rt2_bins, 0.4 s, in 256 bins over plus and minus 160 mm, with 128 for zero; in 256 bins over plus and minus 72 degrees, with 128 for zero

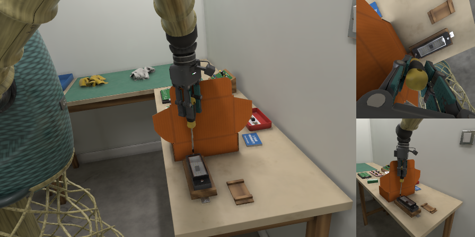R 568 -42 217, 0 6 -100, -72 -70 -4, 31. Camera 456 -809 549, 9 90 -42, 98 -15 -12

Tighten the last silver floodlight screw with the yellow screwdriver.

0 129 127 128 126 124 206 206
